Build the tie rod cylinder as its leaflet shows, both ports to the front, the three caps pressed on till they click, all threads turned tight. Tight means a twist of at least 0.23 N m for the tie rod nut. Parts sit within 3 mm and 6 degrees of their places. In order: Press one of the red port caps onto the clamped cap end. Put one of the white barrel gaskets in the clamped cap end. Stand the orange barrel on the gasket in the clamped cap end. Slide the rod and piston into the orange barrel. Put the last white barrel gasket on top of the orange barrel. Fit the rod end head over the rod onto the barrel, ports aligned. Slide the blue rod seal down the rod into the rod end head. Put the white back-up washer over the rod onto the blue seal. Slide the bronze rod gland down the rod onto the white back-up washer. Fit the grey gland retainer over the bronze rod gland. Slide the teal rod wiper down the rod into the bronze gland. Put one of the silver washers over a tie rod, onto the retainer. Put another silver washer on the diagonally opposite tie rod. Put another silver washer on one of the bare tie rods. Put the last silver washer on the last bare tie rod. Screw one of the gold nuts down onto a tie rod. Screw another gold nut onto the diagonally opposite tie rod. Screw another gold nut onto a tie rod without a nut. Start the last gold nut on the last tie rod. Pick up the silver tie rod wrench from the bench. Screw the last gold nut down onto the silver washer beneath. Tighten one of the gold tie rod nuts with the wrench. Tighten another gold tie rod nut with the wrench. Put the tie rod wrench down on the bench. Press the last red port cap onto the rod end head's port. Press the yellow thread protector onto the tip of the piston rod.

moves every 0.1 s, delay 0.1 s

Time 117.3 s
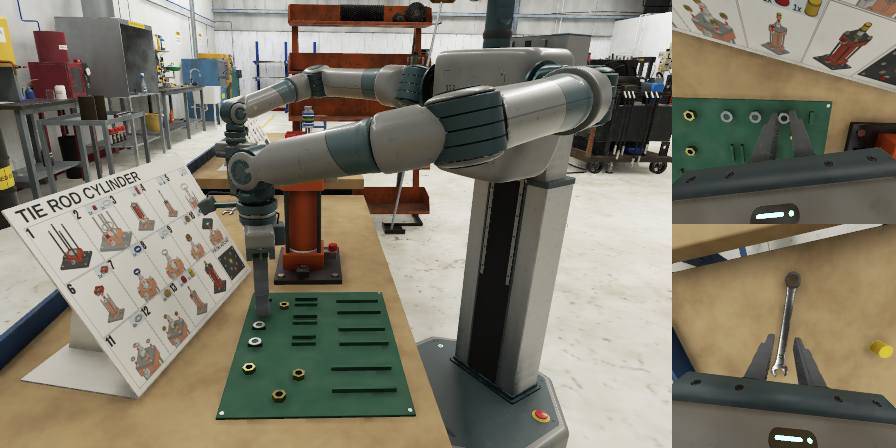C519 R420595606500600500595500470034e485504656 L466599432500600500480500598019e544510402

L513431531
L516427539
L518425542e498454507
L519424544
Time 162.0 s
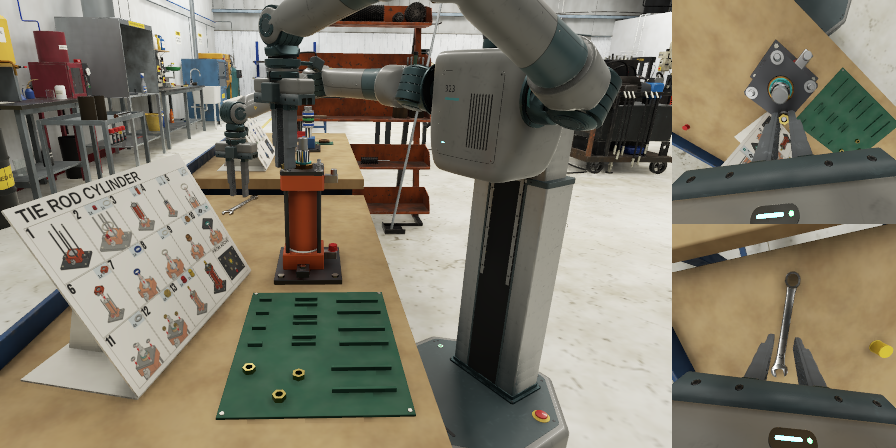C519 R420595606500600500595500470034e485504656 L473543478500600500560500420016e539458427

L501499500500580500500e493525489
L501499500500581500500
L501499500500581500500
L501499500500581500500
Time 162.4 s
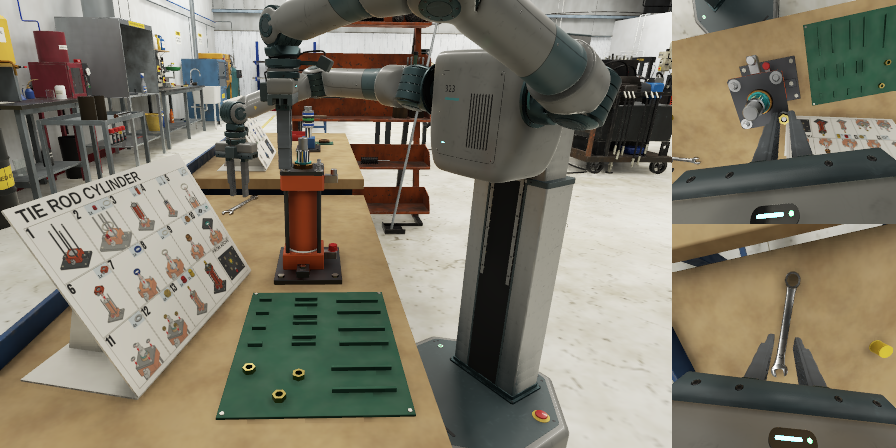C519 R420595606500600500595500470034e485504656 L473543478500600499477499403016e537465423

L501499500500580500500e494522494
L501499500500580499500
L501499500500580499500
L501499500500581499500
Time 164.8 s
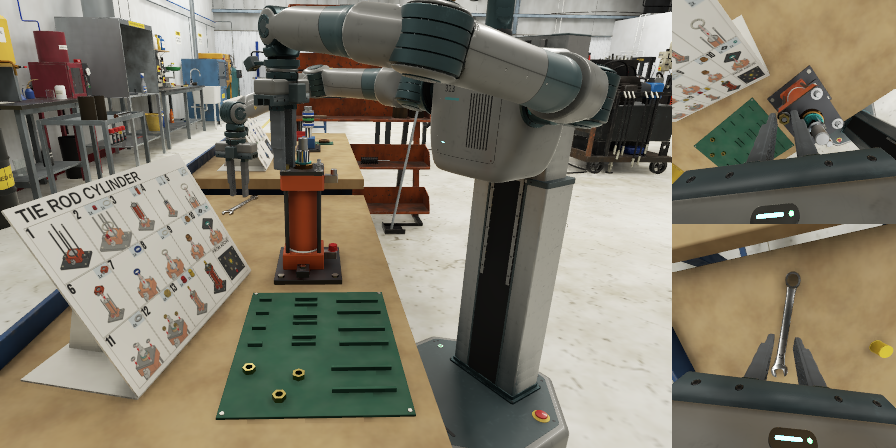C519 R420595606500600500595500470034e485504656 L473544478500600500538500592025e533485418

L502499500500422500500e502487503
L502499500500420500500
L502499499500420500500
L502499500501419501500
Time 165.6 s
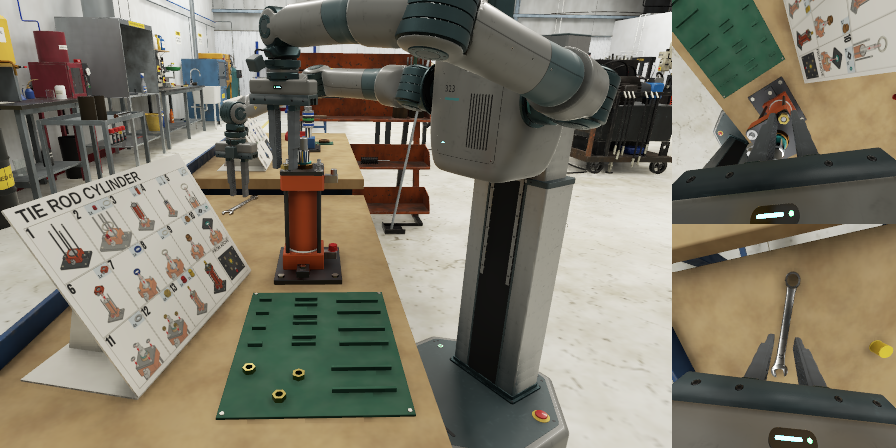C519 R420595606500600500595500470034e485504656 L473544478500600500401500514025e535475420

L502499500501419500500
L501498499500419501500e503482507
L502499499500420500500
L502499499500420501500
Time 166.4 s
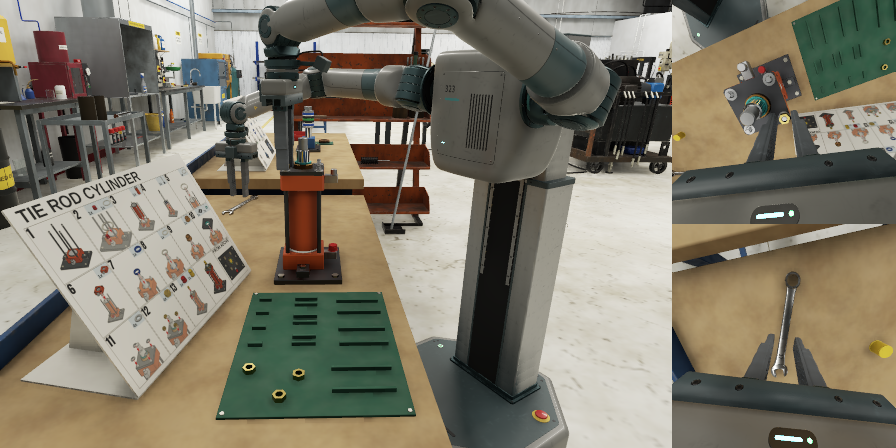C519 R420595606500600500595500470034e485504656 L473544478500600500492500400025e537466423

L502499499500420500500
L502499499501420500500e503477516
L502499500501420500500
L501499500500422501500
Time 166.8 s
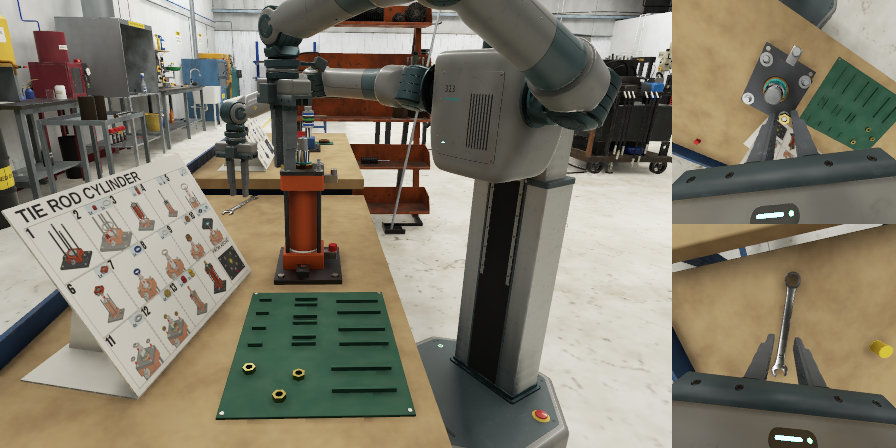C519 R420595606500600500595500470034e485504656 L473544478500600500579500438025e539456428

L501498499500441501500
L501498499500467500475
L502499499500506500500
L501499499500540500500
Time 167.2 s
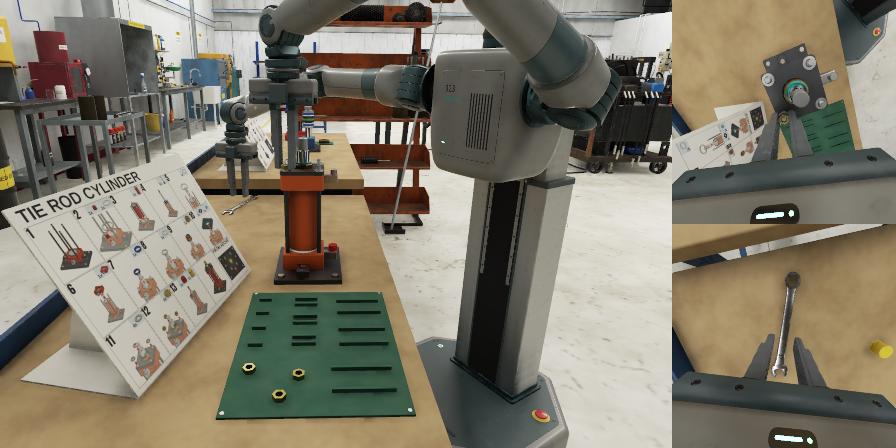C519 R420595606500600500595500470034e485504656 L473544478500600500598500480016e540452431

L501499499500564500500
L501499500500575500500
L501499500500579500500
L501499500500580500500
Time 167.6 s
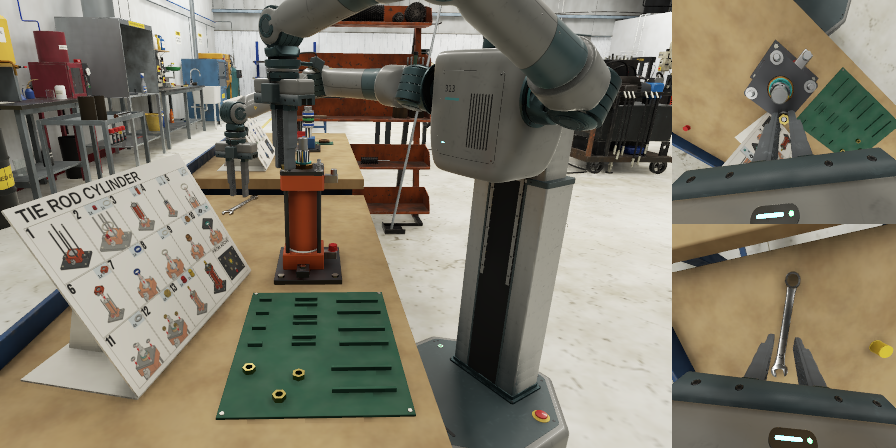C519 R420595606500600500595500470034e485504656 L473544478500600500559500420016e539459426

L501499500500580500500e493524490
L501499500500580500500
L501499500500580500500
L501499500500580500500
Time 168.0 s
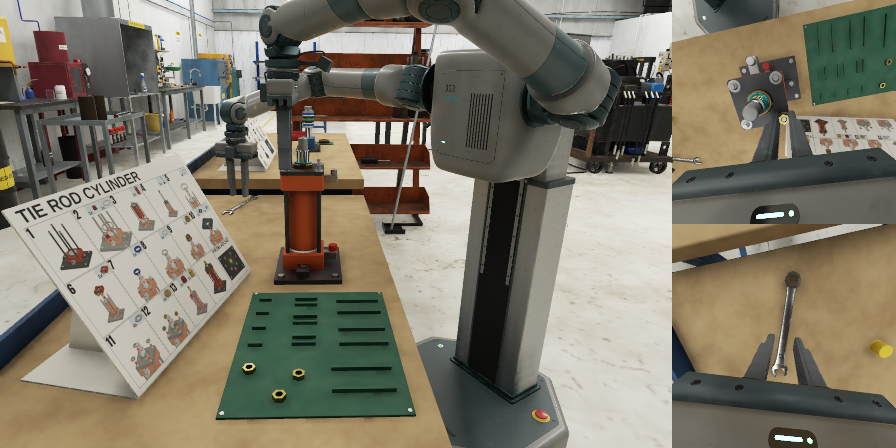C519 R420595606500600500595500470034e485504656 L473544478500600500477500403016e537466423

L501499500500580500500
L501499500500581500500e494521496
L501499500500581500500
L501499500500581500500
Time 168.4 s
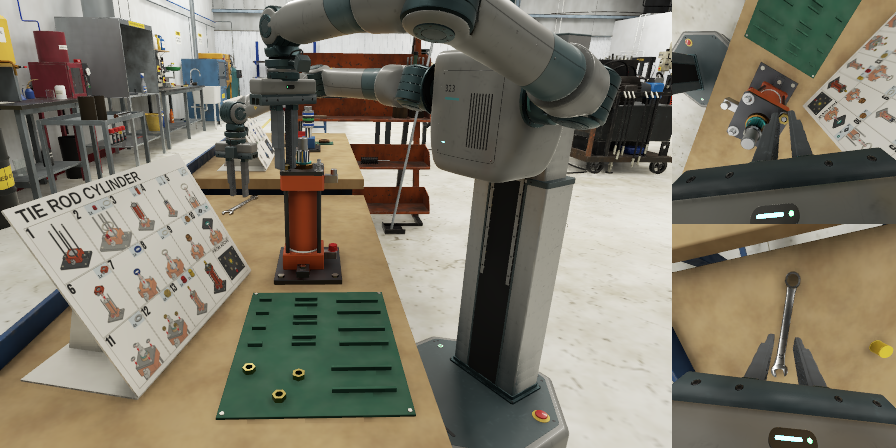C519 R420595606500600500595500470034e485504656 L473544478500600500411500455016e536472420

L501499500500580500500
L501499501500580500500
L501499501500580499500e495515500
L501499501500581500500
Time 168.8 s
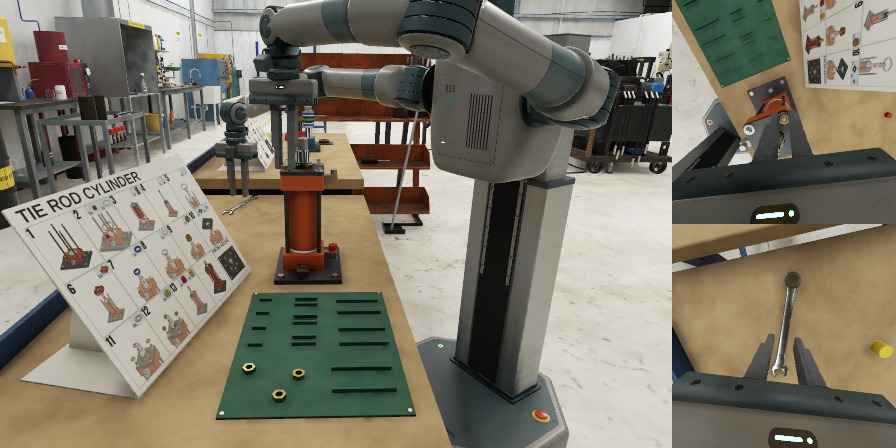C519 R420595606500600500595500470034e485504656 L473544478499600500408499539016e535478419

L501499501500581500500
L501499500500581500500
L501499500500580500500
L502499500499580500500
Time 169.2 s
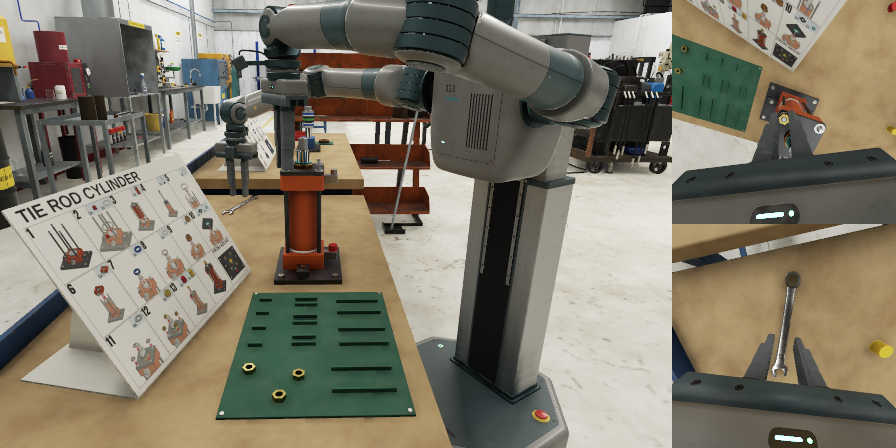C519 R420595606500600500595500470034e485504656 L473544478500600500461500592016e534481418

L502499500499580500500
L502499500499578500500e496511502
L502499500500559500500
L501499500500535500500
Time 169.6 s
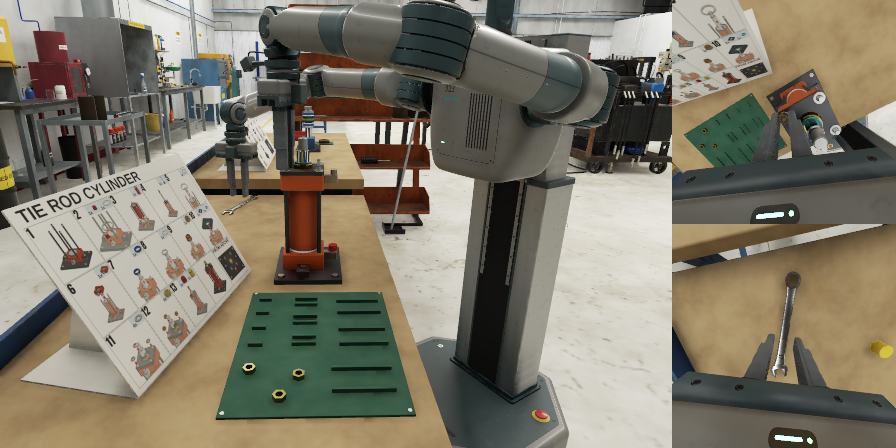C519 R420595606500600500595500470034e485504656 L473544478500600500550500587016e533486418

hold
hold
hold
hold
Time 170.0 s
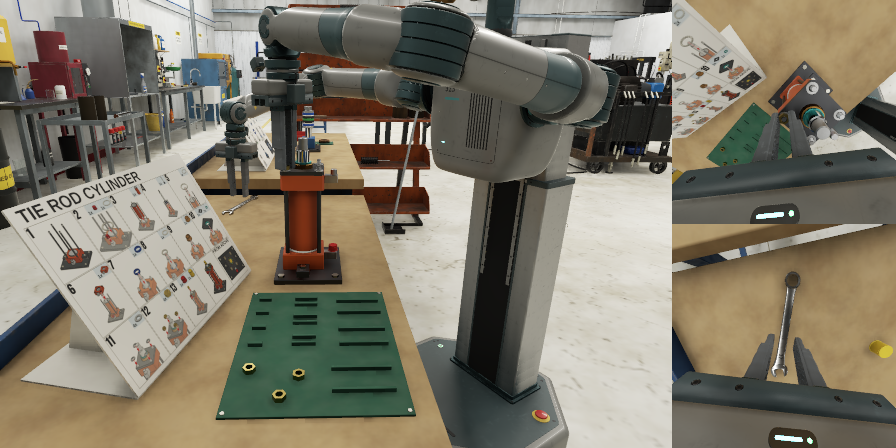C519 R420595606500600500595500470034e485504656 L473544478500600500561500579016e533486418

L501499500500477500510
L501499500500454500509
L502499500500434500500e501489503
L502499500500426500500
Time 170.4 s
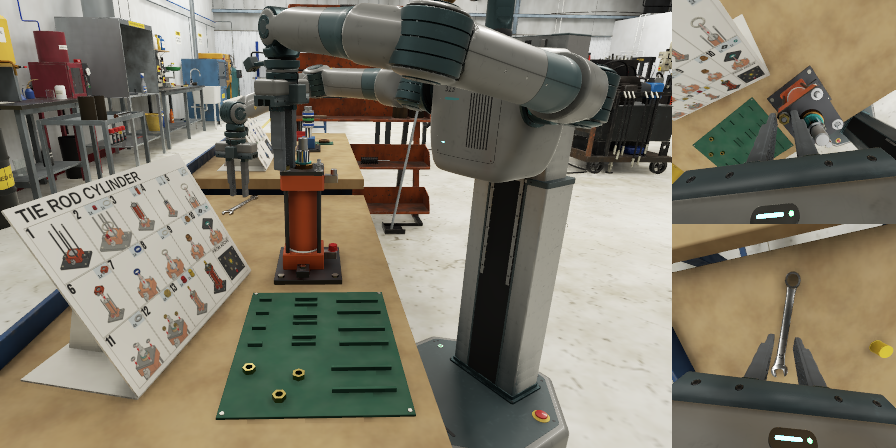C519 R420595606500600500595500470034e485504656 L473544478500600500528500596025e533485418

L502499499500422500500
L502499500500420500500
L502499499500419500500
L502499500500419501500
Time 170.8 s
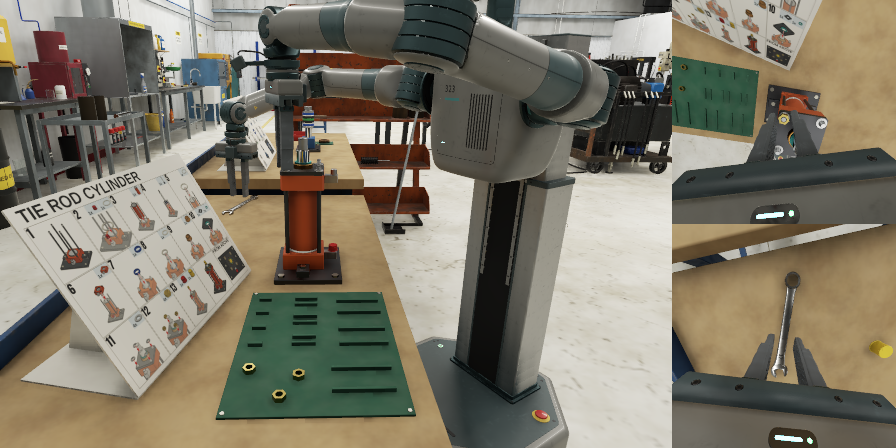C519 R420595606500600500595500470034e485504656 L473544478500600500446500584025e534481419

L502499500500420501500e503484503
L502499500500420501500
L501499500501420501500
L501499499501419501500
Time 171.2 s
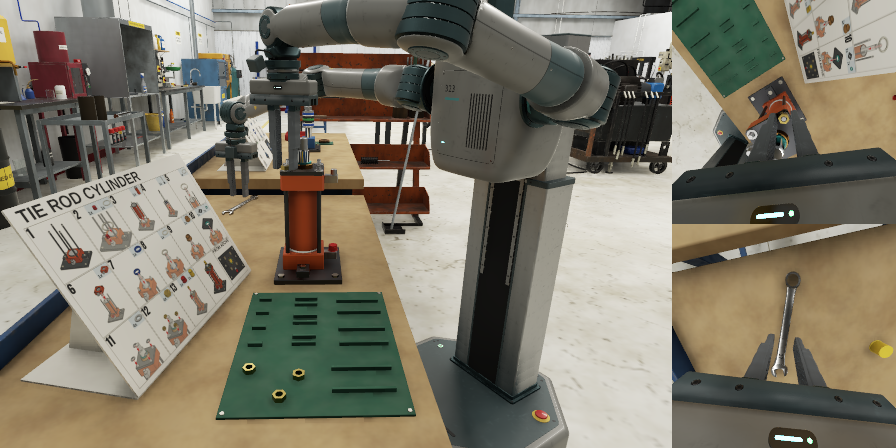C519 R420595606500600500595500470034e485504656 L473544478500600499401500514025e535476420

L501499499501419500500
L501498499501419500500e502483507
L502498500500420500500
L502499500500420501500
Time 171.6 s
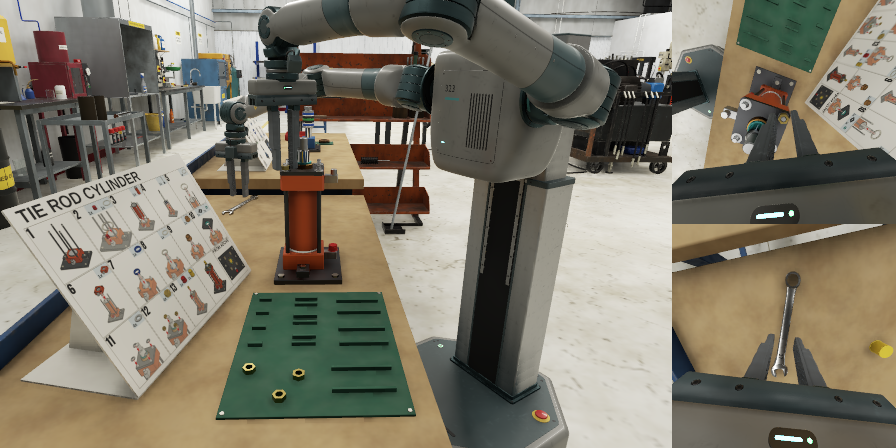C519 R420595606500600500595500470034e485504656 L473544478500600500426500433025e536470421

L502499500500420501500
L501499499500419501500
L501499499501419500500e503480511
L501499499500419500500
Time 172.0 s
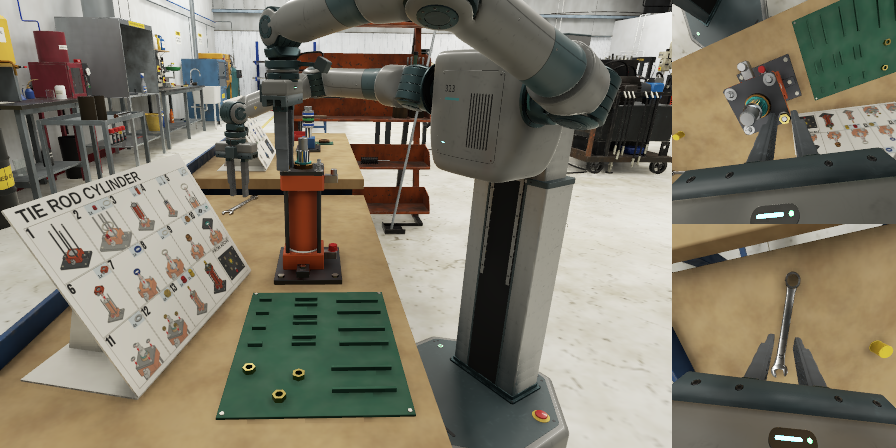C519 R420595606500600500595500470034e485504656 L473544478500600500504500400025e538464423

L501498500500419500500
L502498500500420501500
L502499500500420501500
L502499499500422501500
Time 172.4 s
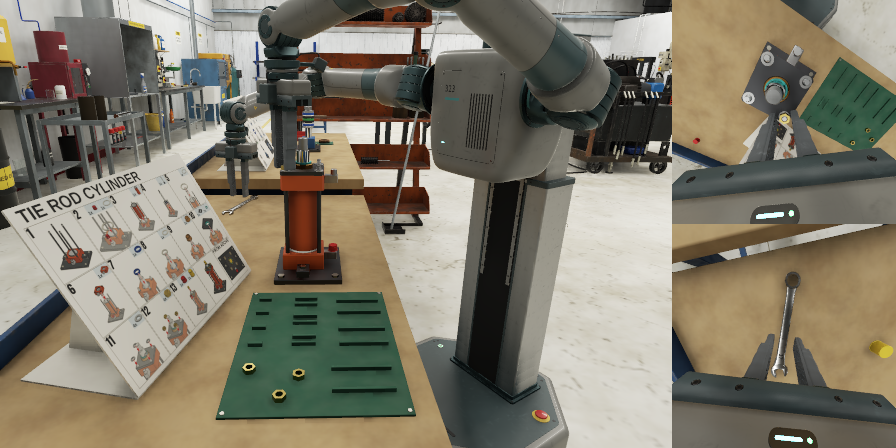C519 R420595606500600500595500470034e485504656 L473544478500600500579500439025e539457427

L501499499500441500500
L501498499500467500475
L501499500500507500500
L501499500500540500500
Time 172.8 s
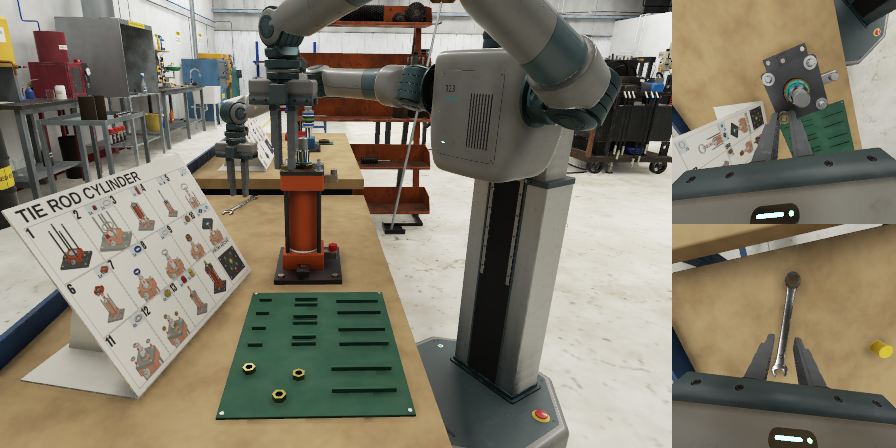C519 R420595606500600500595500470034e485504656 L473544478500600500598500480016e540453430

L501499500500564500500e494520489
L501499500500575500500
L501499500500579500500
L501499500500580500500
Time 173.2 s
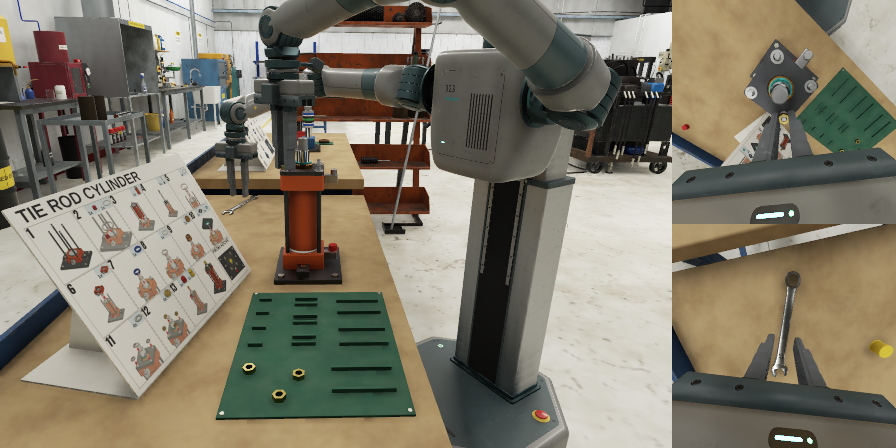C519 R420595606500600500595500470034e485504656 L473544478500600500560500420016e539459426

L501499500500581500500
L501499500500581500500
L501499500500581500500e494523492
L501499500500580500500
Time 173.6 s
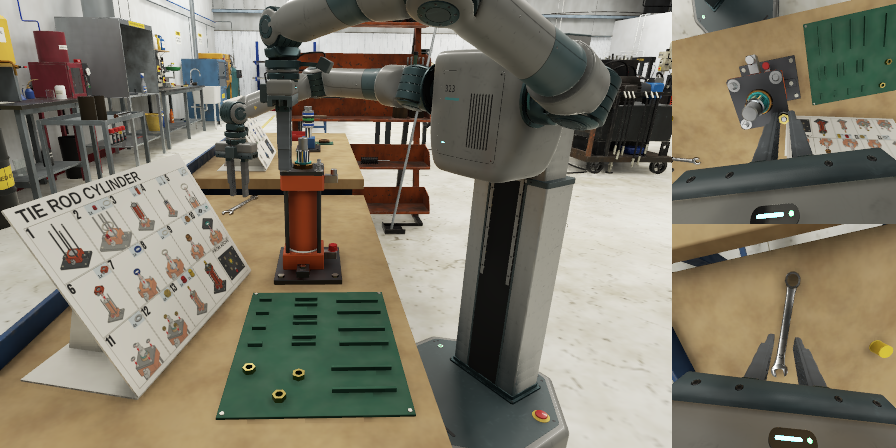C519 R420595606500600500595500470034e485504656 L473544478500600500477499403016e537467422

L501499500500580499500
L501499500500580499500
L501499500500581499500
L501499500500581500500e495518497
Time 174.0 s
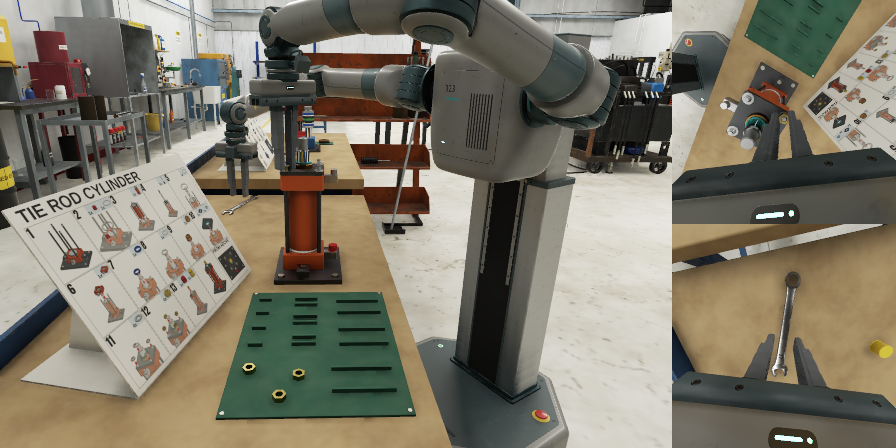C519 R420595606500600500595500470034e485504656 L473544478500600499411500455016e536473420

L501499500500581500500
L501499500500581500500
L501499500500581500500
L501499500500581500500
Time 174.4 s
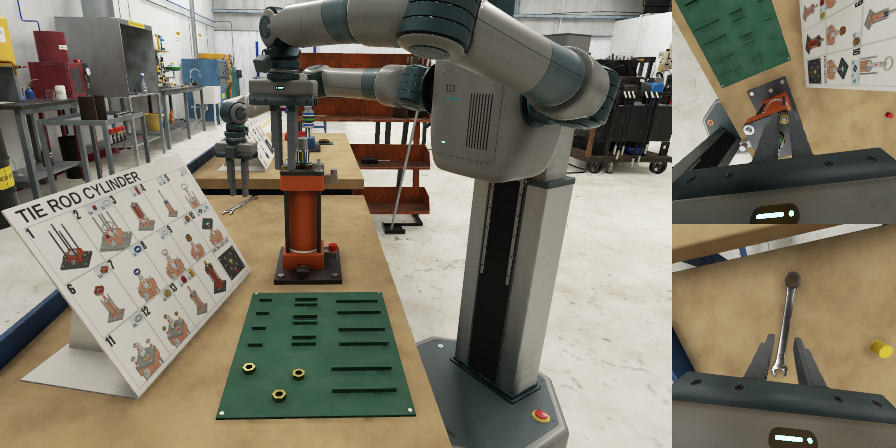C519 R420595606500600500595500470034e485504656 L473544478500600500408500540016e535478419

L501499500500580500500
L501499500500580500500e496514500
L501499500500579500500
L501499500500579500500
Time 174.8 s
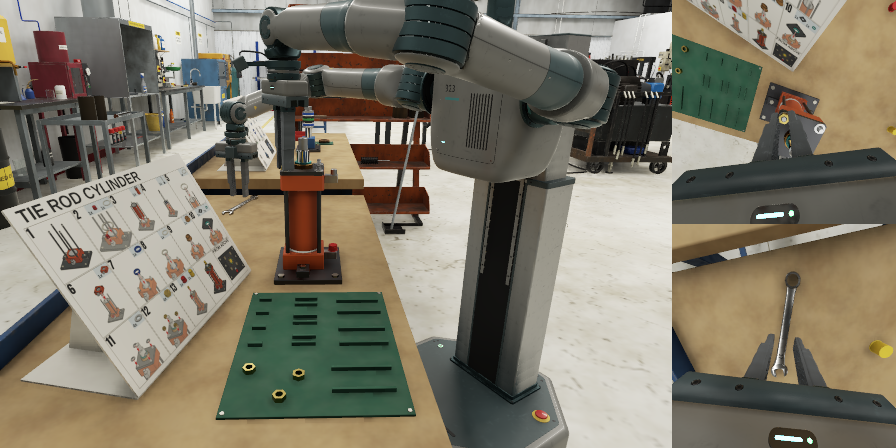C519 R420595606500600500595500470034e485504656 L473544478500600500471500596016e534483418

L501499500500578500500
L501499500500577500500
L501499500500560500500
L501499500500538500500
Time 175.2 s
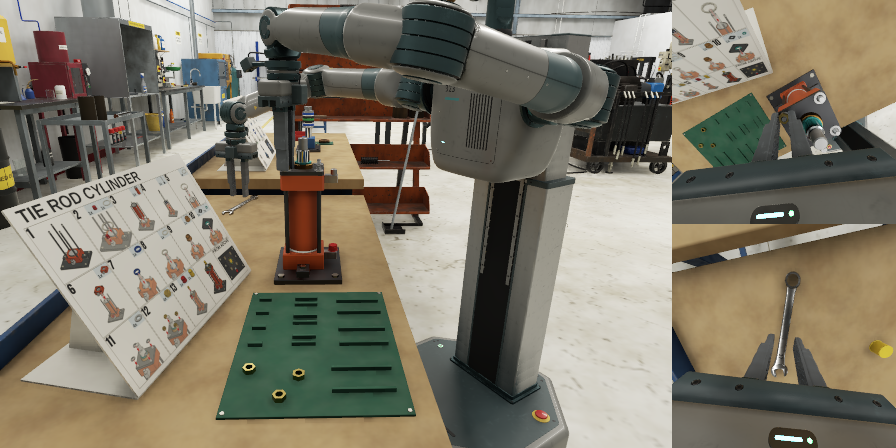C519 R420595606500600500595500470034e485504656 L473544478500600500549500587016e533486418

hold
hold
hold
hold
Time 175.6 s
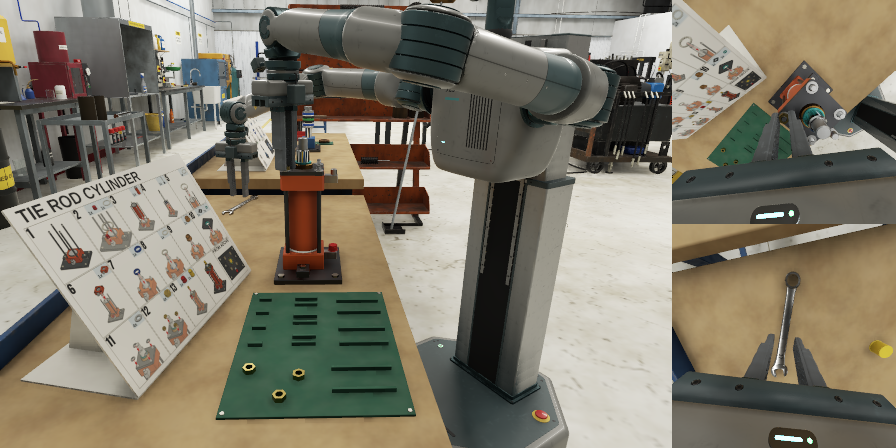C519 R420595606500600500595500470034e485504656 L473544478500600500562500578016e533487418

L501499500500480500510e499495503
L501499500500461500509
L501499500500445500500
L502499500500439500500
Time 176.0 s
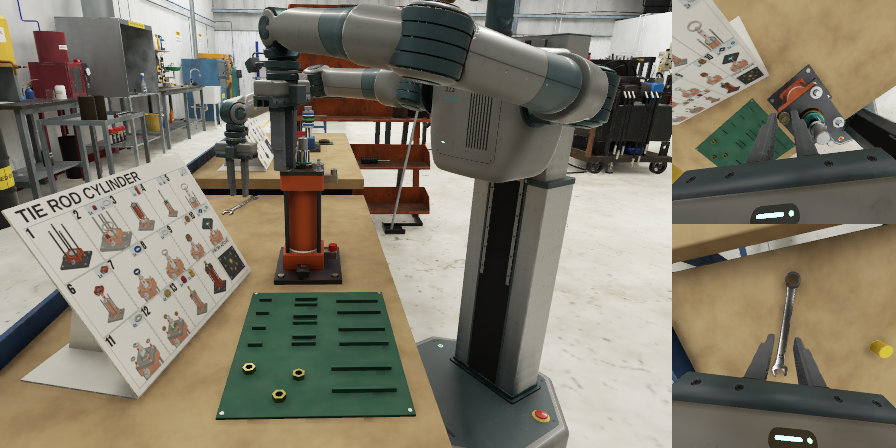C519 R420595606500600500595500470034e485504656 L473544478500600500535500594025e533485418

L502499500500436500500
L502499500500439500500
L502499500500455500500
L502499500500474500475
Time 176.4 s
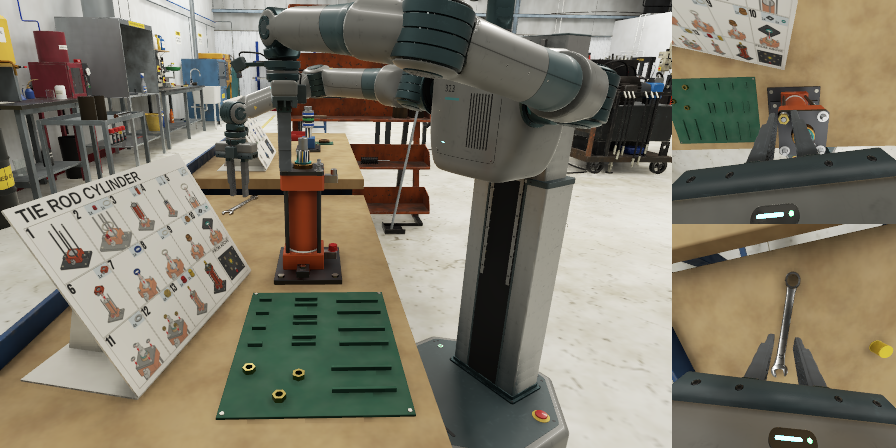C519 R420595606500600500595500470034e485504656 L473544478500600500472500596025e534483419

hold
hold
L501499500
L501499500500501500500
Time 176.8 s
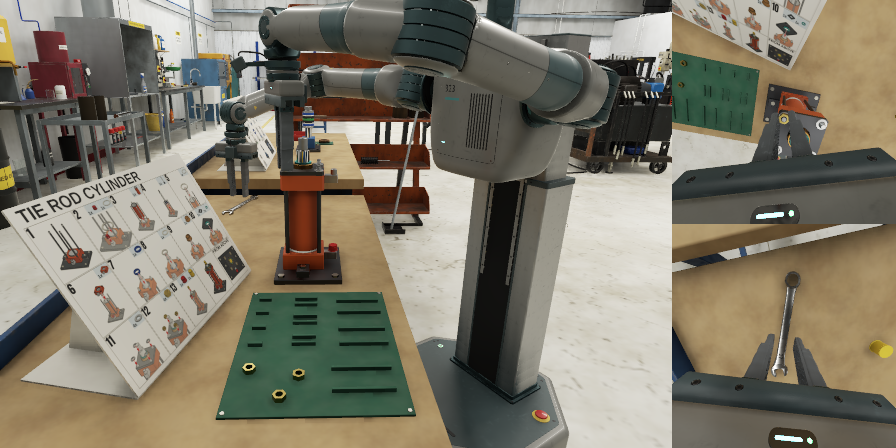C519 R420595606500600500595500470034e485504656 L473544478500600500463500593016e534483419

L501499500500506500500
L501499500500512500500
L501499500500520501500e499501501
L501499500500524501500
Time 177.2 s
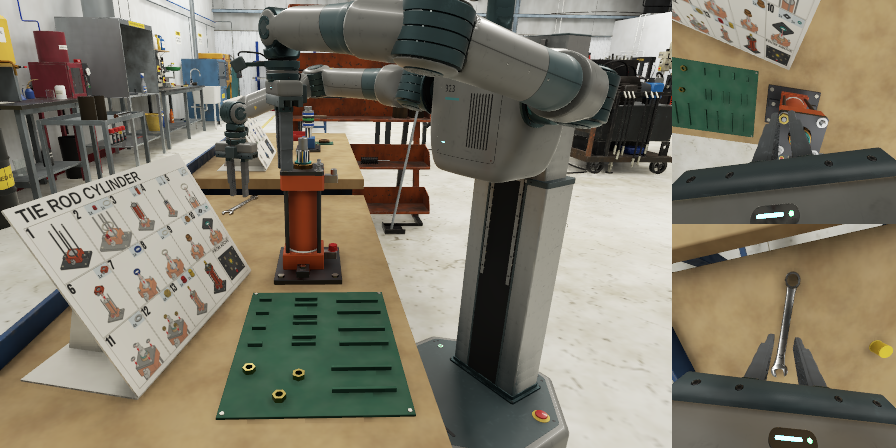C519 R420595606500600500595500470034e485504656 L473544478500600500470500595016e534483419

L501499500500520500500
hold
hold
hold
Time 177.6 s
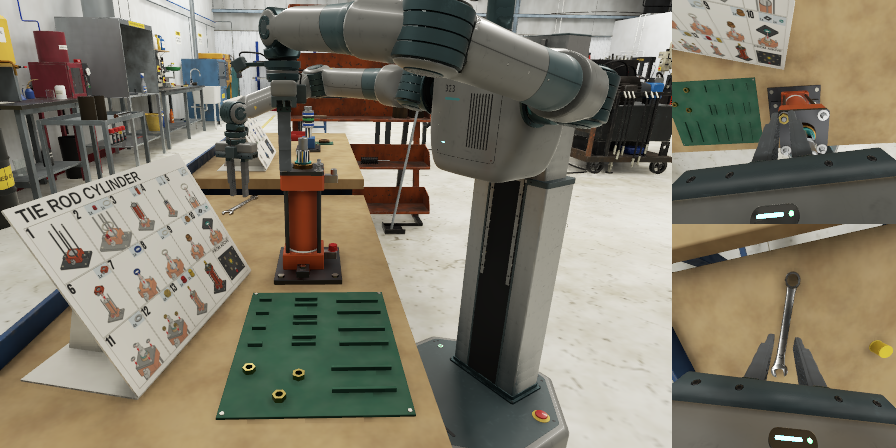C519 R420595606500600500595500470034e485504656 L473544478500600500489500599016e534483419

hold
hold
L501499500500501501510
L501499500500500501509
hold
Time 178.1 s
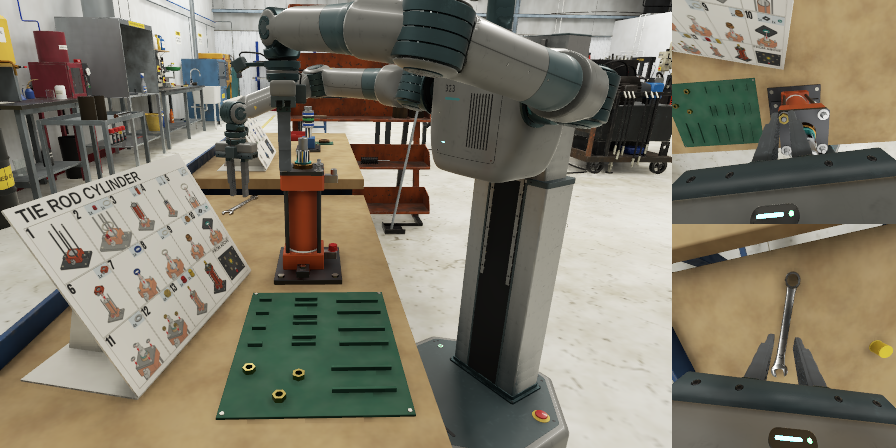C519 R420595606500600500595500470034e485504656 L473544478500600500490500599026e534483419

L502499500500500500500
L502492497501498500500
L501480492501495500500
L500474480500486500506
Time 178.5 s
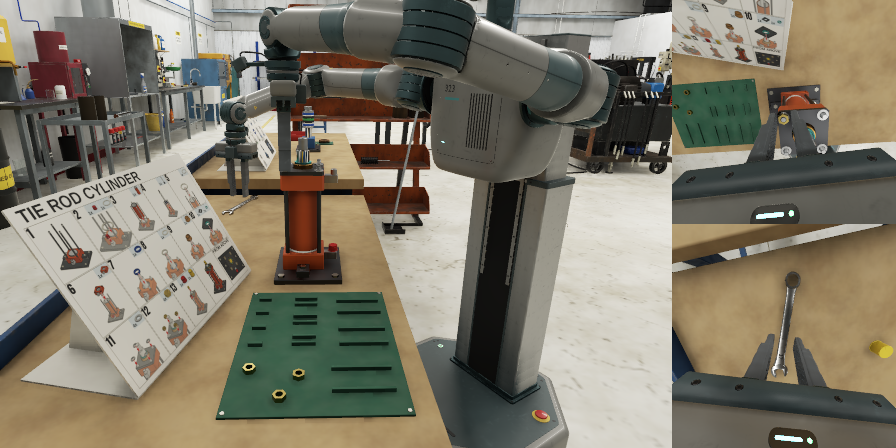C519 R420595606500600500595500470034e485504656 L473544478500600500490500599025e534483418

L499477465500475500500
L499489455500468500500
L499502451500466500500
L499515450500465500500
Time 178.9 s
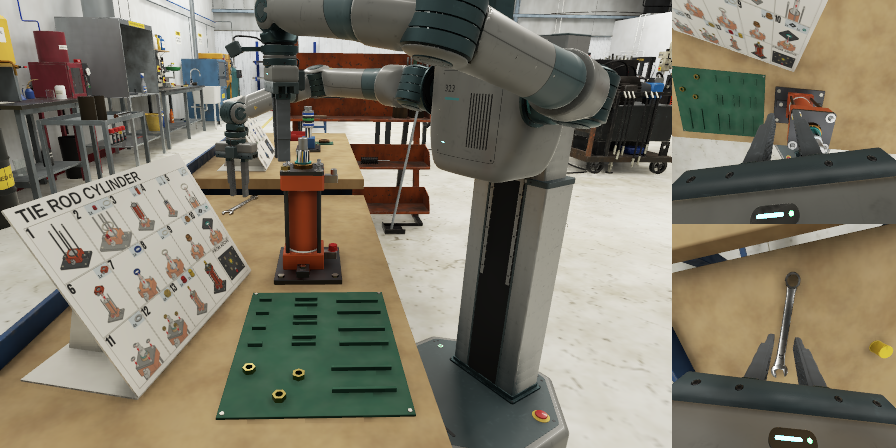C519 R420595606500600500595500470034e485504656 L472537468500600500464500593031e539480413

L498528448500463500500
L498536445500460500500
L498541443500459500500
L498543442500459500500e515521478
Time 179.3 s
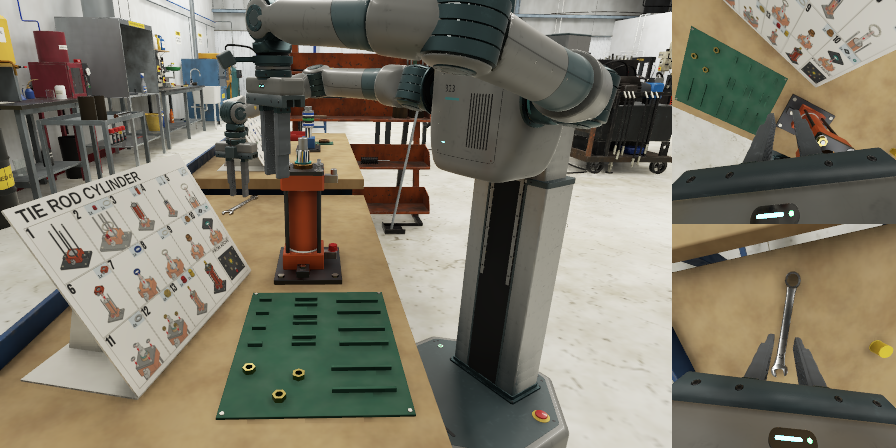C519 R420595606500600500595500470034e485504656 L471546451500600500430500572031e544485405

L498543443500460501500
L498543443499460501500
L498542443499460501500
L498542443500459500500
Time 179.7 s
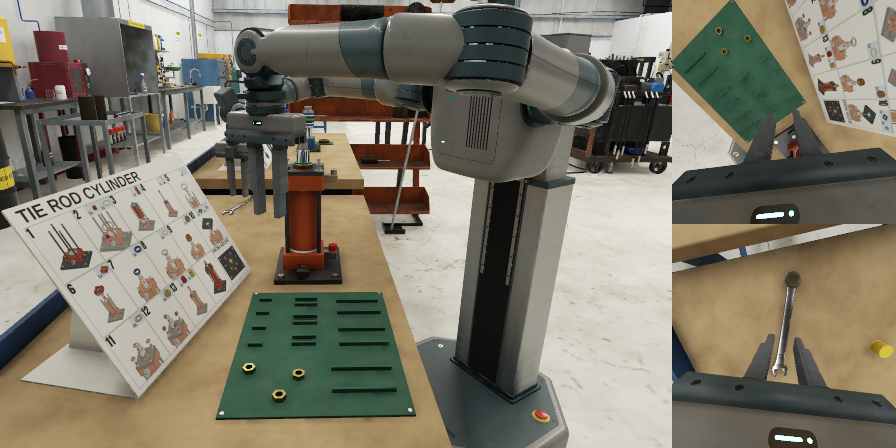C519 R420595606500600500595500470034e485504656 L470560434500600500406500535031e548492398

L498542442500459500500
L497543443500459501500
L498543443499459501500
L498543443499460501500
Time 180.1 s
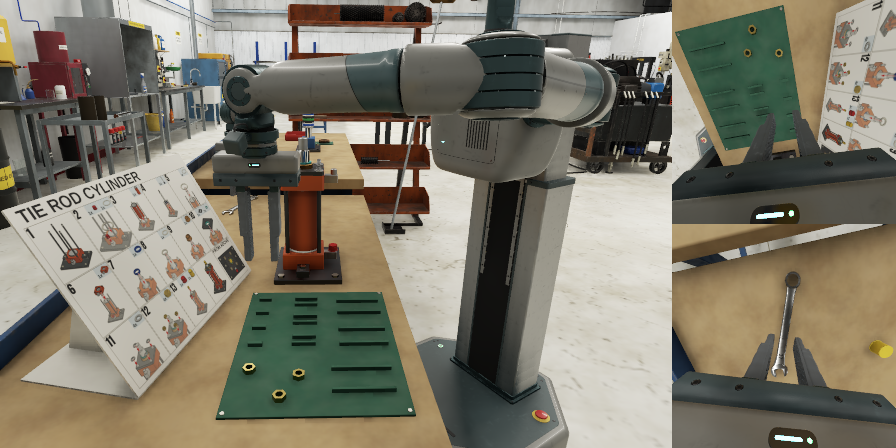C519 R420595606500600500595500470034e485504656 L468573416500600501400500491031e551500395

L498542443499460500500
L498541445500461500500
L498538449499464501500
L499530460499471501500
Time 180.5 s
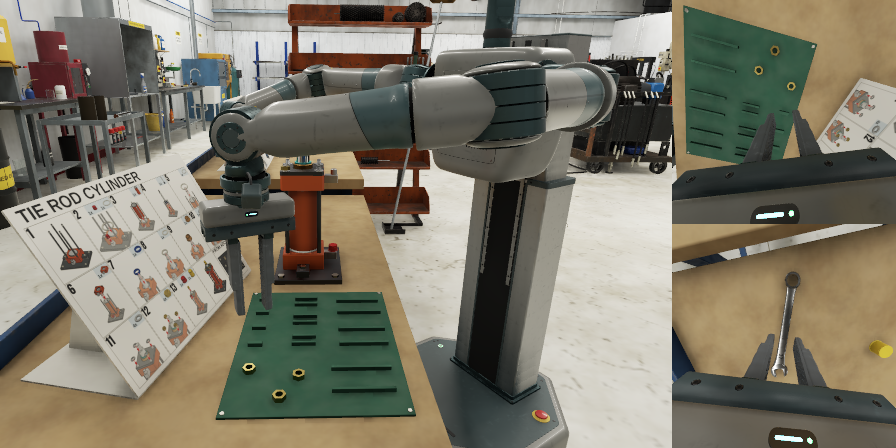C519 R420595606500600500595500470034e485504656 L467587398501600501414501449031e551508394

L500518475
hold
hold
hold
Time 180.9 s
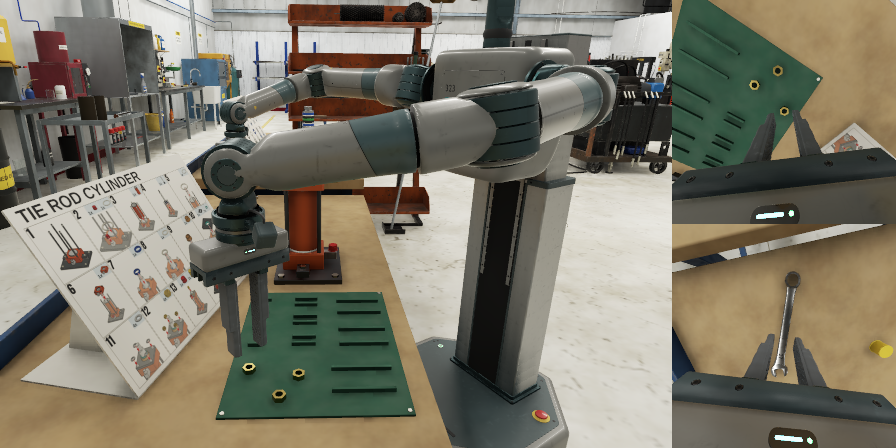C519 R420595606500600500595500470034e485504656 L467593390500600500425500433031e551511395

hold
L501511500
L501522501
L501528501
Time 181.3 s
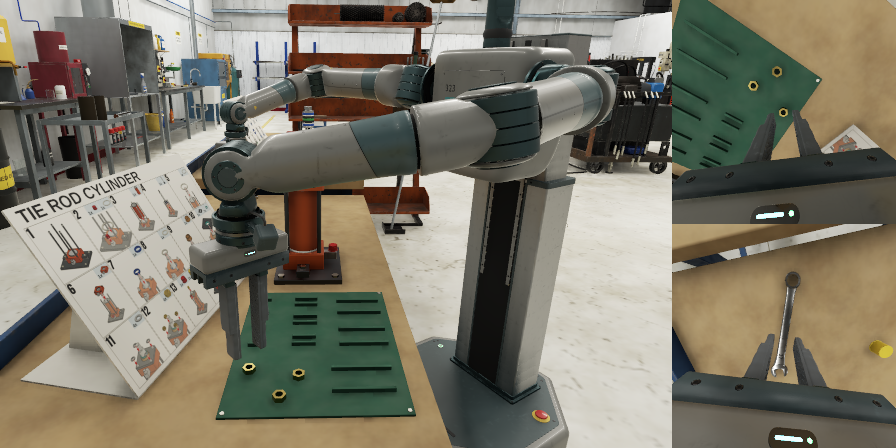C519 R420595606500600500595500470034e485504656 L467596390500600500426500433031e551512395

L501525500
L502516500
L502508500
hold
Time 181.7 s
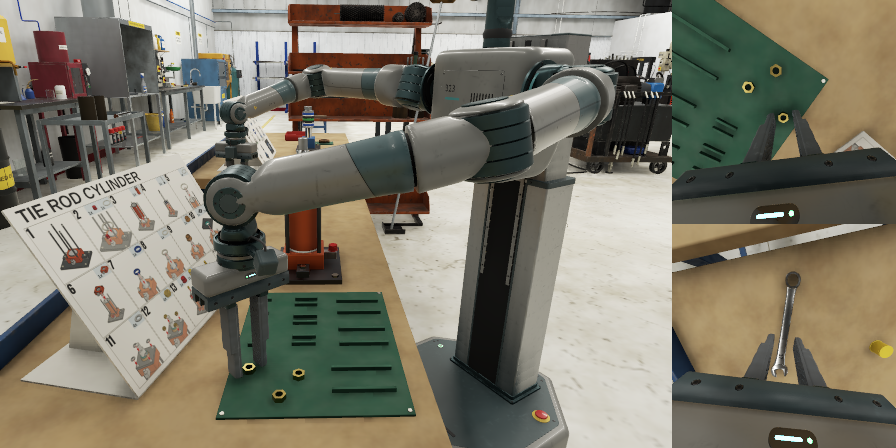C519 R420595606500600500595500470034e485504656 L467602390500600500426500433031e550516396

hold
hold
L501499500500500500469
hold
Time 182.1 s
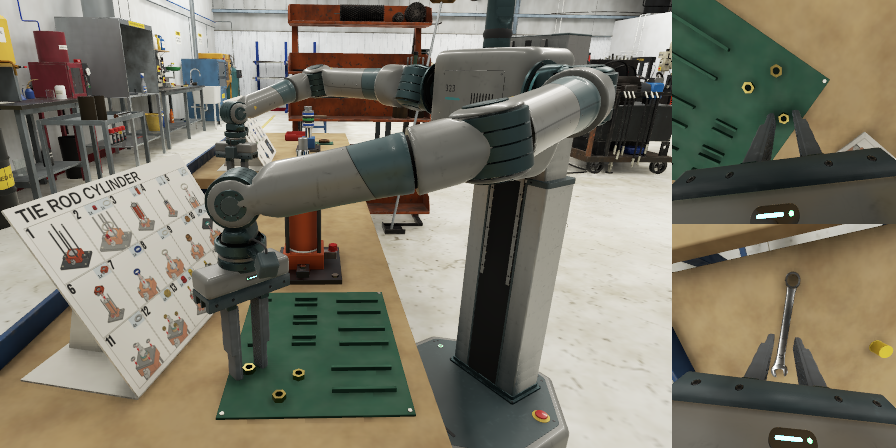C519 R420595606500600500595500470034e485504656 L467603390500600500426500433030e550516396

hold
hold
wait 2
L503482505500496500500
L505464513500491500500
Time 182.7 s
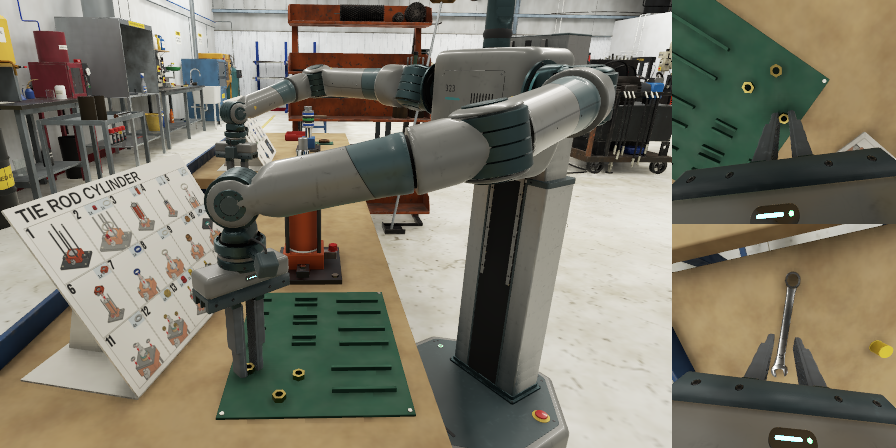C519 R420595606500600500595500470034e485504656 L467603390500600500426500433016e550516396

L508448529500480501500
Re497499497 L511441544500469501500e508461492
L514440557501461500500
L516441563501456500500
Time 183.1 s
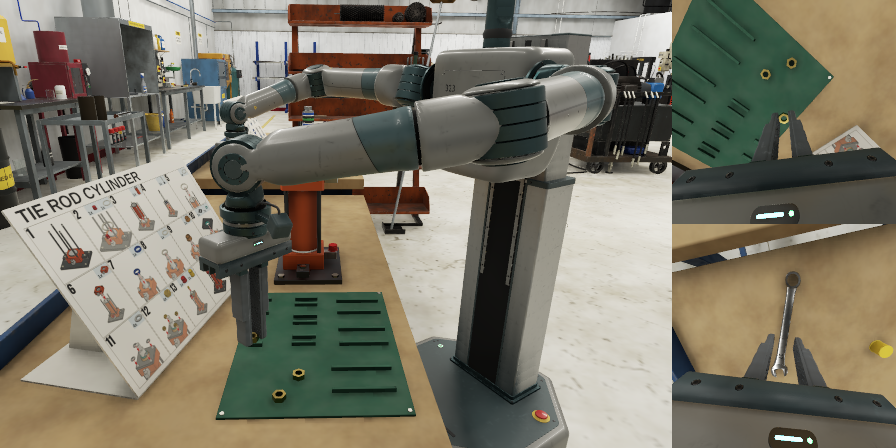C519 R420595606500600500595500470034e485504656 L468590397499600499438499421016e553508393

L517442566502454499500
L517443567501453499500
L517442567501453499500
L517442568501453499500
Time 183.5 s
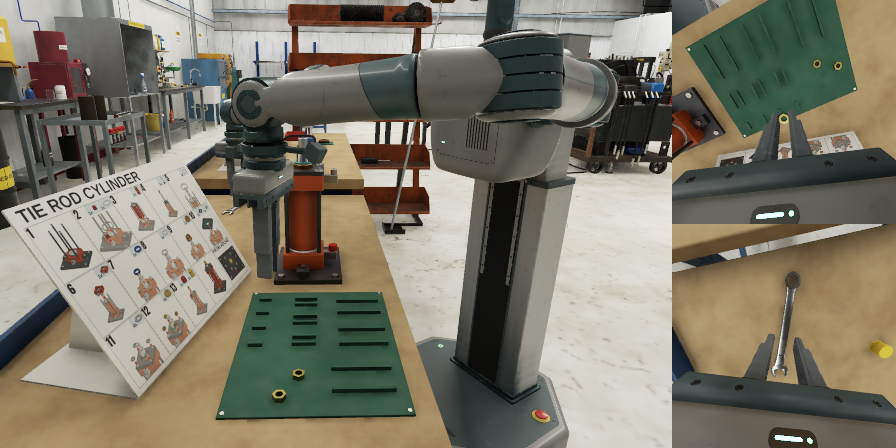C519 R420595606500600500595500470034e485503656 L472572417499600499482499402016e555495392

L516442568501453500500e490457519
L516442568501453500500
L516443568501453500500
L517443568501453500500
